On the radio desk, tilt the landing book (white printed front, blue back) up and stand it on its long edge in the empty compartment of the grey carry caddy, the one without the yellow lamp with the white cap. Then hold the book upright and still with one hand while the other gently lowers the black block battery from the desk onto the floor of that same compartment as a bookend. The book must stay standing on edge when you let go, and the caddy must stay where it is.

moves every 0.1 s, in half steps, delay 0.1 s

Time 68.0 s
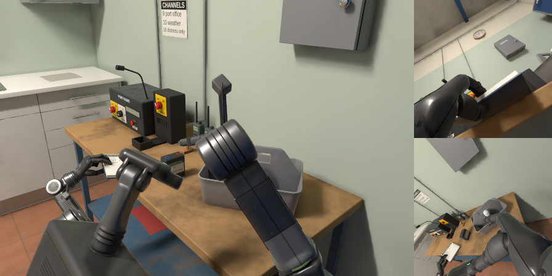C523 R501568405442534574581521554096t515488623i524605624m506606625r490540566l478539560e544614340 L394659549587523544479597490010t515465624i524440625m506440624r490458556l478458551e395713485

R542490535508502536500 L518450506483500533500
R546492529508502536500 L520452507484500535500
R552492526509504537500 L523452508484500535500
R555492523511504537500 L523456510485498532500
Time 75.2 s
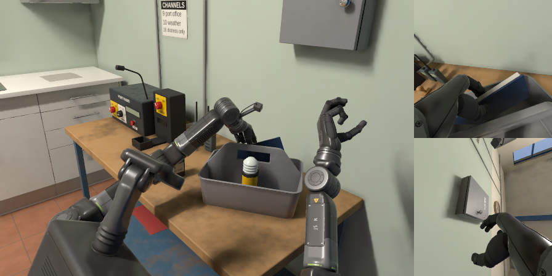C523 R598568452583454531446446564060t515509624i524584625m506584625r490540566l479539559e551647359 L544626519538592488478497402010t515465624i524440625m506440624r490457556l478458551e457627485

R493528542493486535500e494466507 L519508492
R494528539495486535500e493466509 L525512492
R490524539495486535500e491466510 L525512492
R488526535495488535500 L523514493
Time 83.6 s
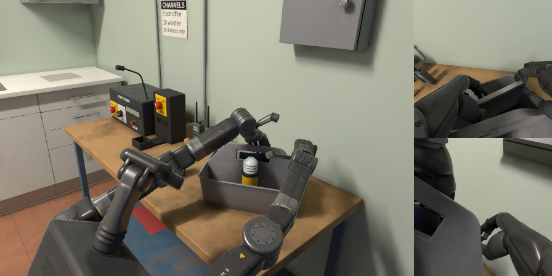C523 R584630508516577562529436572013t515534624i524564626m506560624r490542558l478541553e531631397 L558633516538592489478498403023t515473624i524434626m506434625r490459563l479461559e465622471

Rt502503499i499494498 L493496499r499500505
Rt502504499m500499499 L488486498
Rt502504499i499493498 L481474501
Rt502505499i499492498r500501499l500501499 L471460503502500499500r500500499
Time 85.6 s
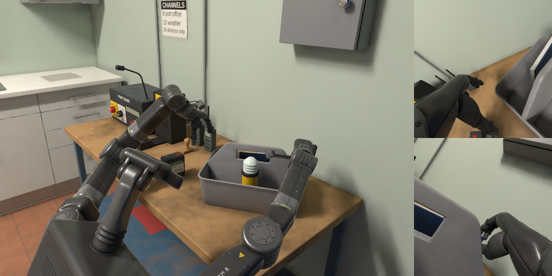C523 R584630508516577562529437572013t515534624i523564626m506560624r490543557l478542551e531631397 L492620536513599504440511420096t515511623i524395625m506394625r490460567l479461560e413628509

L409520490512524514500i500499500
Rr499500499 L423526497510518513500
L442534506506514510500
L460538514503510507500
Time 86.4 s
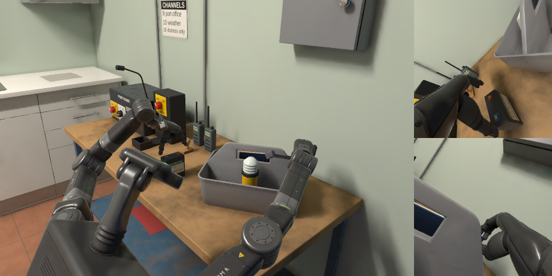C523 R584630508516577562529437572013t515534624i523564626m506560624r490543556l478542551e531631397 L465635540501599516423510437096t515512623i524395625m506394625r490460567l479461560e387640512

hold
hold
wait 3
L503496497
hold
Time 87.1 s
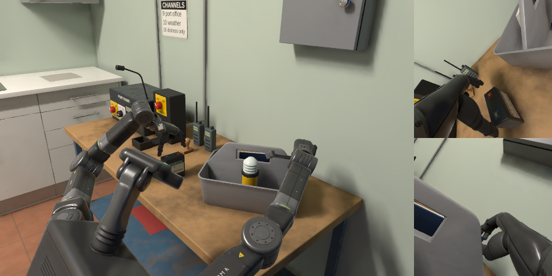C523 R583630508516577562529436572013t515534624i523564626m506560624r490543556l478542551e531631397 L464636541500599516422510438096t515512623i524395625m506394625r490460567l479461560e385641511

hold
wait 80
L499502498
L499508498
L499514498e493502499
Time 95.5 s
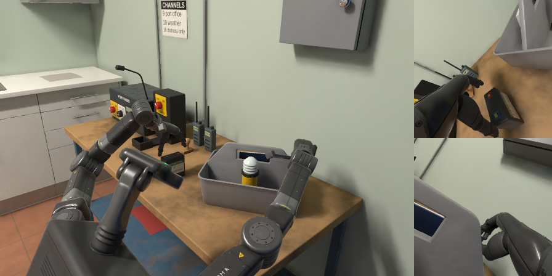C523 R584630508516577562529436572013t515534624i523564626m506560624r490543556l478542551e531631397 L464636541501599516422510438096t515512623i524395625m506394625r490460567l479461560e385641511

L499520498497500499500
Rt501504499i499492497 L499524498
L499526498
L501524497
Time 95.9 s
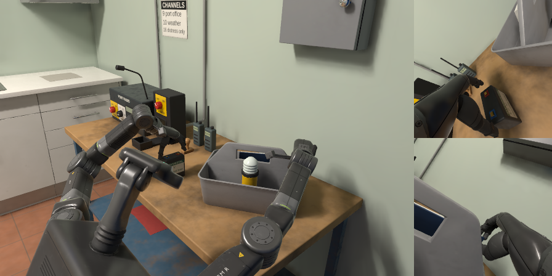C523 R583630508516577562529436572013t515534624i523564626m506560624r490543556l478542551e531631397 L464641541501599515422510438096t515512623i524395625m506394625r490460567l479461560e382643511

L500522496
L498518496
L499510498499500498500
hold
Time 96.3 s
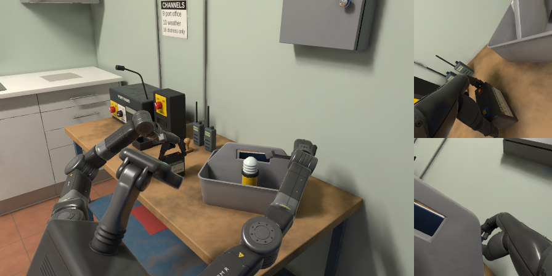C523 R583630508516577562529437572013t515533624i524564625m506560624r490543556l478542551e531631397 L464647541501599515422510438096t515512623i524395625m506394625r490460567l479461560e380645511

hold
Lt500494502i500501500m500503500
Lm500505500
hold
Lm500505500
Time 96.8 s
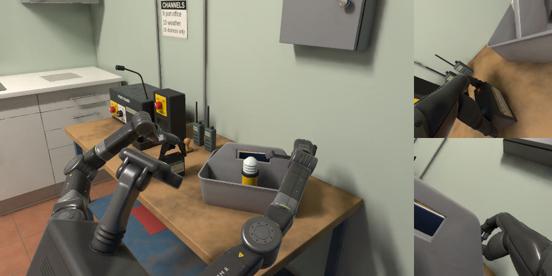C523 R583630508516577562529437572013t515533624i523564625m506560624r490543556l478542551e531631397 L464647541502599514422510438096t514513623i524396625m506397625r490460567l479461560e379646511

Lm500505500
Lm500505500
L501500497m500505500
Lm500505500
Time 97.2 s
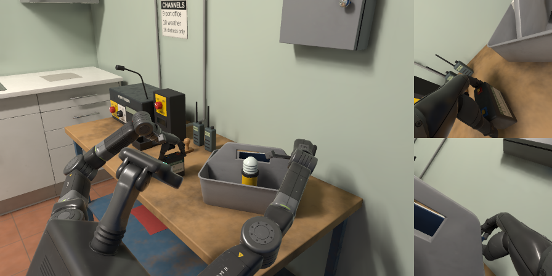C523 R583630508516577562529437572013t515533624i523564625m506560624r490543556l478542551e531631397 L464647541502599514422510438096t513513623i523396625m506403625r490460567l479461560e379646511

Lt502494502m500505500
Lt502487503i500504501m500503500r500500499
Lt502471505i500511503m500510500r500500497l500500498
Lt503457504i500518504m500517499l501500497
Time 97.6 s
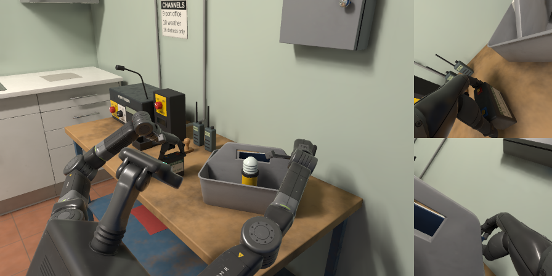C523 R583630508516577562529437572013t515533624i523564625m506560624r490543556l478542551e531631397 L464647541502599514422510438096t513513623i523396625m506405625r490460567l479461560e379646511

Lt502456502i500520504m500519498r500500497
Li500520504m500520498r500500497l501499497
Li499521504r500500497
Lr500500497l500500498
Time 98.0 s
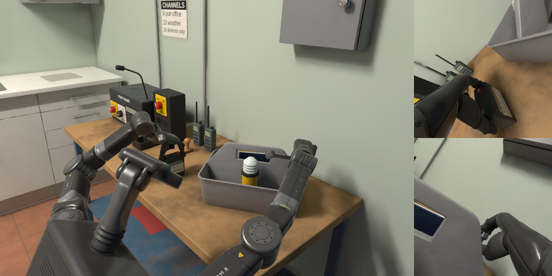C523 R583630508516577562529437572013t515533624i523564625m506560624r490543556l478542551e531631397 L464647541502599514422511438091t513507624i523397625m506406626r490460564l479461557e379646511

Lr500500497l500500498
hold
L501496497t503460502r500499497l500499498
L501490497
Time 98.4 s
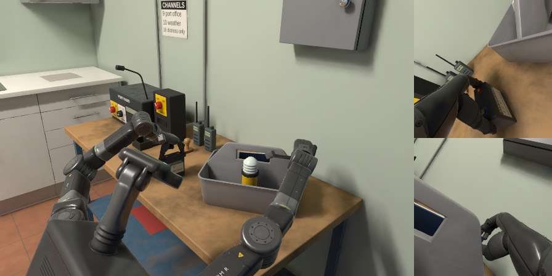C523 R583630508516577562529437572013t515533624i523564625m506560624r490543556l478542551e531631397 L464647541502599515422511438090t513507624i523397625m506406626r490460559l478460553e379646511

L503478497
L505460496500504500500r500499498l500499498
L511436495501508497500
L519418492503512497500
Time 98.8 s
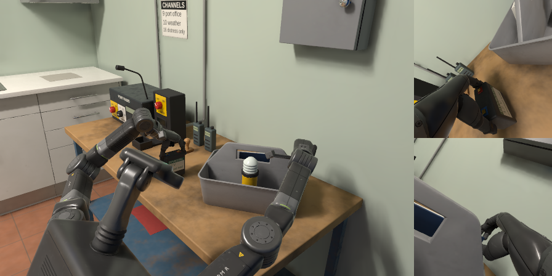C523 R584630509516577562529437572013t515533624i524564625m506560624r490543556l478542551e531631397 L465642541502599514421510440088t514506625i523400626m507405626r490459557l478458551e382645511

Rt502504499 L531412492504520498500t502461501i499516503m499522497r500498499
Rt502502500i500495499m500501501r500500501l500500501 L543412493506526498500e562458505
Rr500499502l501499502 L550416495506530498500e561454501
Rt501502500r500499503 L550416495506532498500
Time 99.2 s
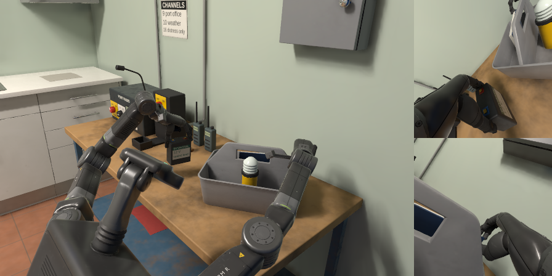C523 R584630508516577562529437572014t515533624i524564625m506560624r490543556l478542551e531631397 L471627540506599516414513451088t514506625i523401626m506405626r490457556l478458550e393637512

Rl501499502 L553418493505534496500
L557430492505532496500
L564450493505534496500
L569470493506536493500
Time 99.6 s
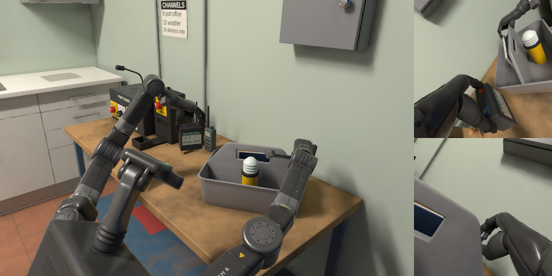C523 R584630509516577562529437572015t515533624i524564626m506561625r490542559l479540554e532631397 L483611539512598516405516475088t514506625i523401626m506405626r490457556l478458550e407626509

L575488493506536493500
L575496493506534493500
L574498491504532494500
Rt501504499i499493498 L571500493504528494500
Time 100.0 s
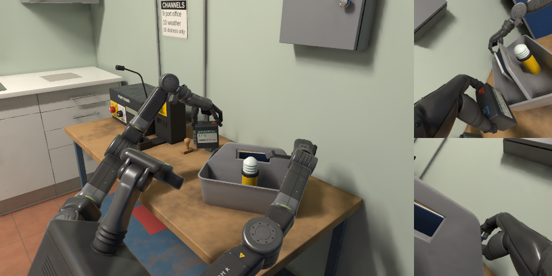C523 R584630509516577562529437572015t515533624i524564626m506561625r490542559l479540554e532631397 L502609537522597515402521505088t514506625i523401626m506405626r490457556l478458550e421622505

Rt502505499m500499499 L562504492503522497500
Ri498493498r500501499l500501499 L553508491503514497500t500462501i500516503m500522497
Rt502506499i498492498m500499499r500501498l500501498 L537504491501508497500
L521502493502506499500
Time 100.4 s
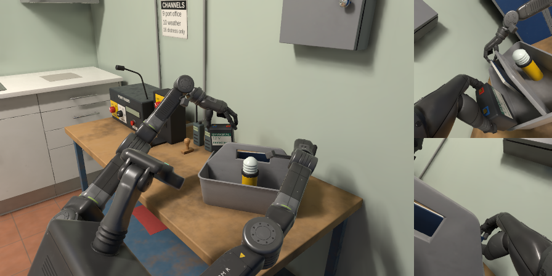C523 R584630509516577562529437572014t515533624i524564626m506560624r490542559l478541553e531631397 L516611536526596512405523520088t514506625i523401626m506405626r490457556l478458550e434617498

Rr500501498l500501498 L510496492
hold
hold
L495494493
L497496493499500498500
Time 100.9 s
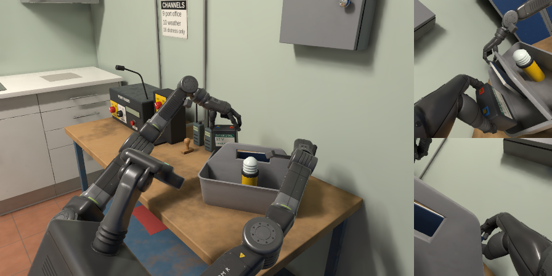C523 R584630509516577562528437572013t515534624i524565626m506560624r490543556l478542551e531631397 L518612536527596512405523522088t514506624i524401626m507405626r490457556l478458550e438615494

L501502491497500497500
L507510491493500499500
L514520488488498498500
L519528483485498495500
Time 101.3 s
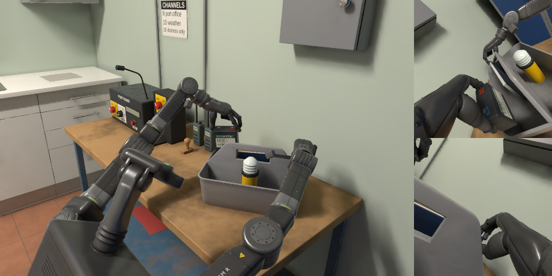C523 R584630509516577562528437572013t515534624i524565626m506560624r490543556l478542551e531631397 L519613535527596510406525521088t513506624i524401626m507405626r490457556l478458550e438617495

L523532486488500496500
L523532488491500499500
L522530485
L521528487499500503500
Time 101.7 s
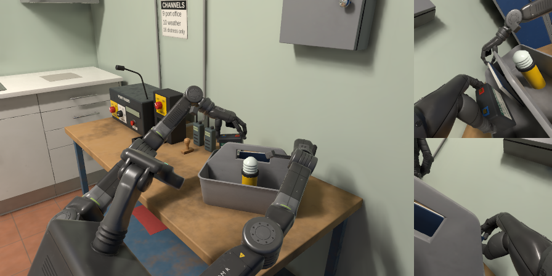C523 R584630509516577562529437572013t515534624i524565626m506560624r490543556l478542551e531631397 L524620533529596502406528518088t513506624i524401626m506405626r490457556l478458550e440623497

L520528490500500504500
L521528487500500504500t503462501i499515502
L519528488500500504500
L520526490500500504500
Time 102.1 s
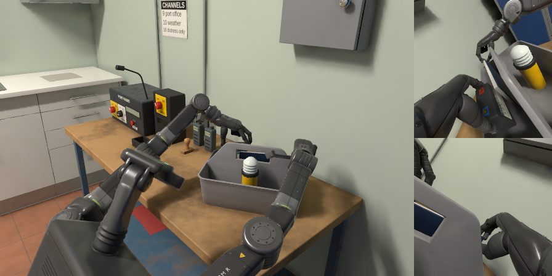C523 R584630509516577562529437572013t515534624i524565626m506560624r490543556l478542551e532631397 L530629531526597500405525518088t513506624i524401626m506405626r490457556l478458550e442627497

L521528489502500504500
L521528487502500506500
L517526489
L517522489502500504500
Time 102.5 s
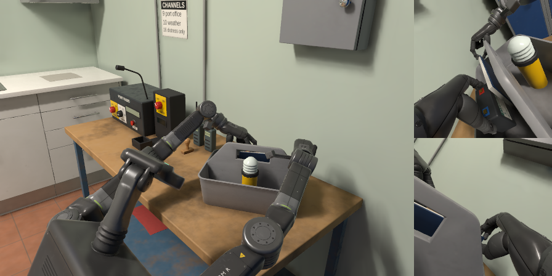C523 R584630509516577562529437572013t515534624i524565626m506560624r490543556l478542551e532631397 L535637530522598501404521518088t513506624i524401626m506406626r490457556l478458550e446629495

L511520491
L506512489501500502500
L499508492499500503500t504462501
L497504493
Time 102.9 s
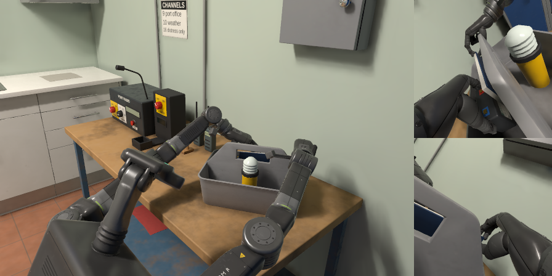C523 R584630509516577562529437572013t515534624i524565626m506560624r490543556l478542551e532631397 L538642529520598501404519518088t513506624i524401626m506406626r490457556l478458550e449631494

L494504492
L495504493
L495502493501498502500
L497502493e503500497
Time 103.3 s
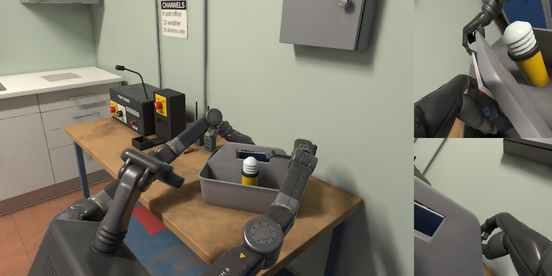C523 R584630509516577562528437572013t515534624i524565626m506560624r490543556l478542551e532631397 L538644529519598501403518518088t514506624i523401626m506406626r490457556l478458550e449633494

L496502495500500500500e502500499
Le501502497
hold
hold
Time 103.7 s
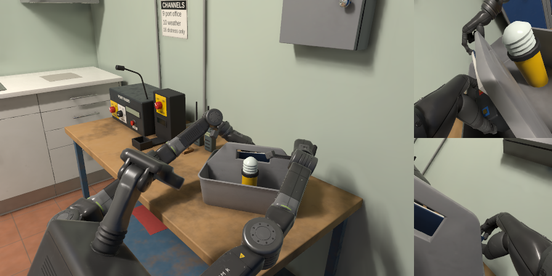C523 R584630508516577562529437572013t515534624i524565626m506560624r490543556l478542551e531631397 L538645528518598501403517518088t514506624i523401626m506406626r490457556l478458550e448632495

L496494495500500500500
hold
hold
hold
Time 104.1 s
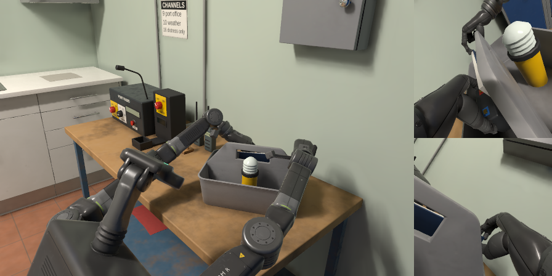C523 R584630509516577562529437572013t515534624i524565626m506560624r490543556l478542551e531631397 L538645528517599501403517518088t514506624i523401626m506406626r490457556l478458550e449632494

Rt501504498r500500499 L496492495500500500500
hold
hold
hold
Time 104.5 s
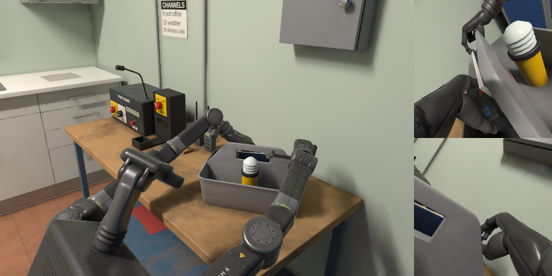C523 R584630509516577562529437572013t515534624i524565626m506560624r490543556l478542551e531631397 L538645528517599501403516518088t514506624i523401626m506406626r490457556l478458550e449631494

hold
L495492493500500500500
Lt501462501
hold
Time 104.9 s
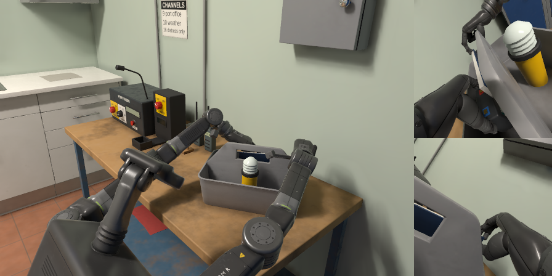C523 R584630509516577562529437572013t515534623i524564626m506560624r490543556l478542551e531631397 L538644529517599501403516518088t514506624i523401626m506406626r490457556l478458550e449631494

hold
L498500494t501479503i500508502m500512499
L498504494501500497500t501498500i500501500m500501500
Rt501504500i499493498 L495504493t501501500i500499500m500499500
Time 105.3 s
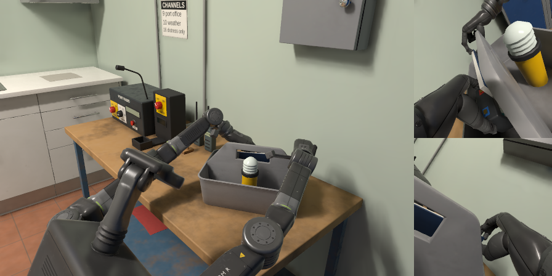C523 R584630509516577562528437572013t515533623i524564626m506560624r490543556l478542551e531631397 L538645529517599501403517518088t513507624i523401626m506406626r490457556l478458550e449631494

Rt501502500i499495498m500501501r500500501l501499501 L496504495t501501500i500498499m500499500
Rt501502500r500499502l501499502 Lt501501500m500498500
Rr500499503 Lt501501500m500498500
Rt501503500i499494499l501499502 Lt501503499i500497499m500491499r500501502l500501501
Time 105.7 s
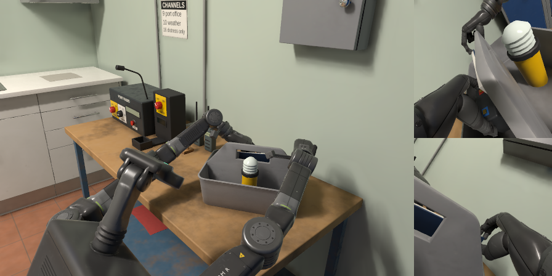C523 R584630508516577562529437572014t515533624i524564626m506561624r490543557l478541552e531631397 L538645528518598501403517518094t513510623i523400626m506404626r490457556l478458550e448633495

Rt501504499 Lt502502499i500495498m500491499r500502506l501502505
Rt501505499i499493498m500499499l501500500 Lt502501500i501493498r500501505l500502504
Ri499492497r500500499l500501499 Li501493498r500501503l501501506
Ri499491497r500501498l500501498 Lt500499501i501493498r500502504
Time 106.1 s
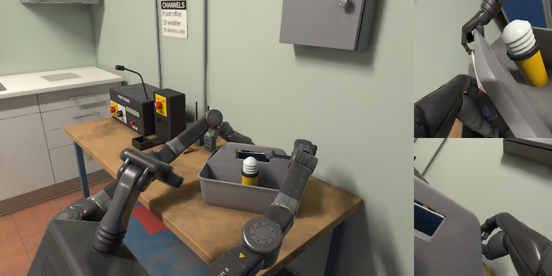C523 R584630508516577562529437572014t515534624i524565626m506561625r490542559l479540554e531631397 L538645528518598501403517518096t515513622i523399626m506395626r490459559l478460554e448633495

Rr500501498 Li500498500l501500504
Ri499492498r500501498 Li500501501r500501503l500500502
L496496495t500497501r500500502
L496494495
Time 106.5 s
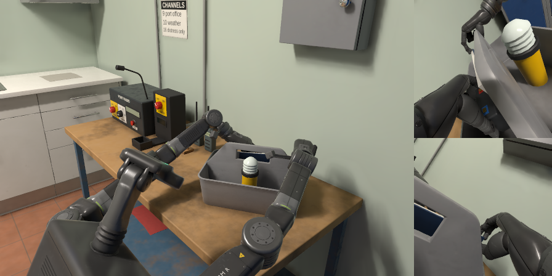C523 R584630508516577562529437572013t515534624i524565626m506560624r490543557l478541552e531631397 L538645528518598501403517518096t515514622i524393624m506394625r490461564l479461559e448633495

L496494495r500499501
L496490495
L496484495
L491476495501500497500
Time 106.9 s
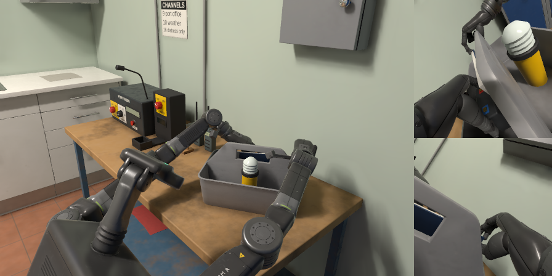C523 R584630508516577562529437572013t515534624i524565626m506560624r490543556l478541552e531631397 L538645528518598501403517518096t515512623i524395625m506394625r490460566l478461559e448633495

L484468498500498496500t500501500
L471458503500498494500
L461450505501498491500
Rt501503499i499495499 L454446510502498488500
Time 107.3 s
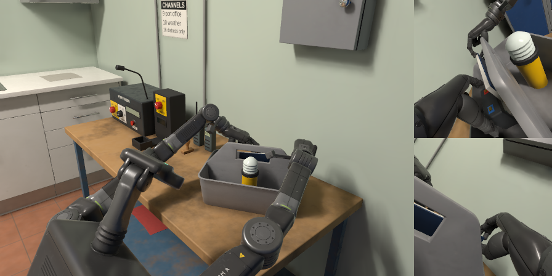C523 R584630508516577562529437572013t515534624i524565626m506560624r490543556l478541552e531631397 L536639529520598501403520517096t515511623i524396625m506394625r490460566l478461559e445631496

Rt500501500i500499500 L448442515502498488500
R496498495t500499500i500501500m500501500 L442440517502498488500
Rt500498500i500501500m500502500 L437440521502496488500
R495496493t500497500i500502499m500503500 L434440525500496489500
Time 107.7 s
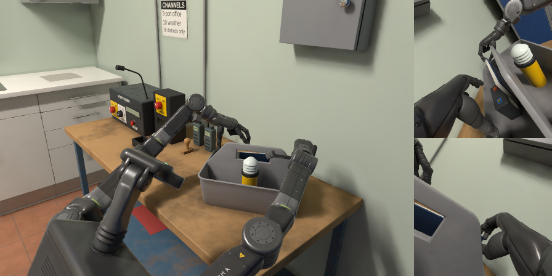C523 R584630508516577562529437572014t515534624i524566626m506560624r490543556l478541552e531631397 L524625533529596503405529516096t515512623i524396625m506394625r490460566l478461559e436630501

R497494493t500496500i500502499m500503500 L433438527500498489500
R496490491t500496500i500504500m500503500 L433440527503498490500
R495486489t500496500i500502500m500503500r500499502l500499502 L434444525503498490500
R498480484t500497500i500499500m500503501r500498503 L446452520501500491500
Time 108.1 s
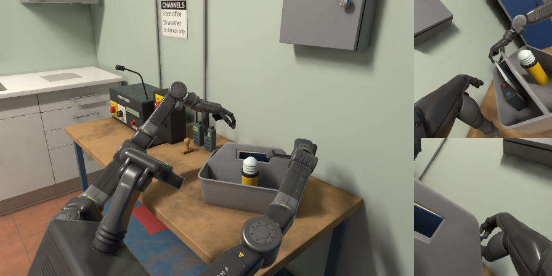C523 R583630508516577562528437572022t515530624i524569625m506564624r490543556l478541552e531631397 L510612541537593504408537513096t515512623i524396625m506394625r490460566l478461559e428625504

R498472473t500498500m500503501r500499503l500498505 L460464514500500494500
R498468458t500495500i500502500m500506501r500497504l500500504 L478478505501498497500
R498466442498502501500t500495500r500497504l500500502
R493462431496502502500t500495500i499504500m500505500l501500502
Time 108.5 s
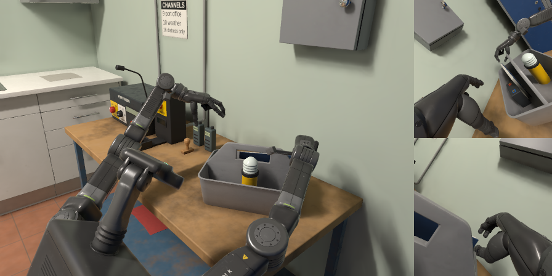C523 R583625505517577562528437572026t515527624i524568625m506567625r490541560l478539555e535629391 L502605546542591504410541513096t515512623i524396625m506394625r490460566l478461559e425620503

R489456425494504502500t500493500i499506500m500506500r500500502
R486452419493508503500t500495500i500504500m500504500l500500502 L498498496
R483450416491508504500t500492500i500508500m500508500r500501501l500500502e515460431
R483452416491508504500t500497500i500503500m500503500r500501501e508462436
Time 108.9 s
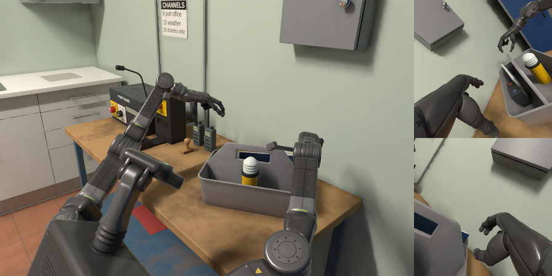C523 R581616488518580558532440573042t515519624i523575625m506575625r490539564l479540558e542623374 L502604546542591504410541513096t515512623i524396625m506394625r490460566l478461559e425620503

R484452420491508504500t501493500i500507500m500507500r500501501e501464445
R490466433491508504500t501494500i500505500m500505500r500501501e501480461
R491468452494506502500r500500501e498484475
R492478469496502502500t500498500
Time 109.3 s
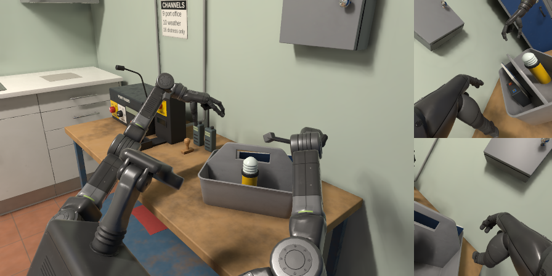C523 R577607473519583552538445574054t515513624i524581626m506581625r490540565l479539559e543615360 L502605546542591504410541513096t515512623i524396625m506394625r490460566l478461559e425620503

hold
hold
hold
hold
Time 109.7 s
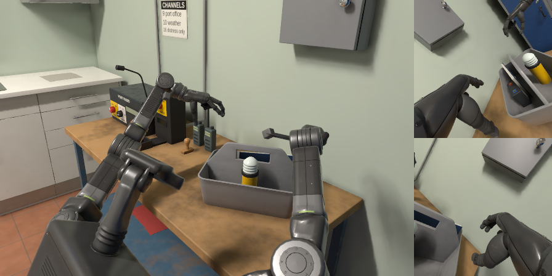C523 R576604468519585550540447575060t515509624i524584625m506584625r490540566l479539559e542613357 L502604546542591505410541513096t515512623i524396625m506394625r490460566l478461559e425620503

hold
R498498496
L496500495
hold
hold
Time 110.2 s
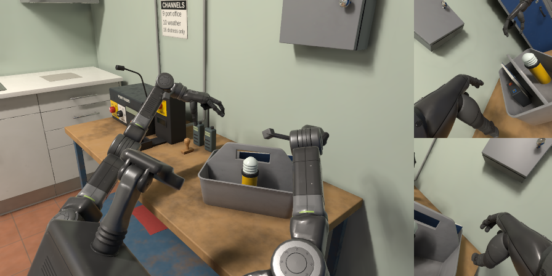C523 R576604468519585550540447575060t515509624i524584625m506584625r490540566l479539559e542613357 L501605546542591505410541513096t515512623i524396625m506394625r490460566l478461559e425620503

R501498497
hold
hold
hold
